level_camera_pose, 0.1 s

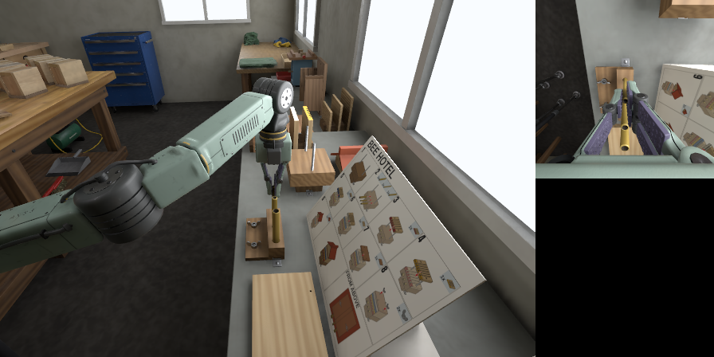R 6 431 592, 0 100 0, 100 0 4, 6. Base. Camera 568, -1 56 83, 100 2 0
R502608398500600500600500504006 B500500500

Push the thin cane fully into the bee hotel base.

R502602398500600500600500504000
